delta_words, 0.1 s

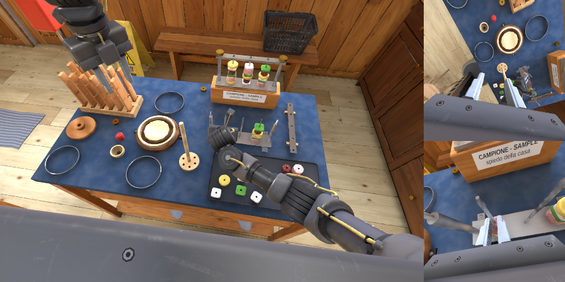R 52 696 497, 10 70 70, 99 0 -15, 13. L -227 335 379, 0 100 0, 71 0 70, 44. Base. Head 7 58. Camera 756, 0 85 53, 100 0 0

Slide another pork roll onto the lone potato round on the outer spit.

R right 1 up 4 near 1 tipnear 1 L away 1 B500500500 E500500
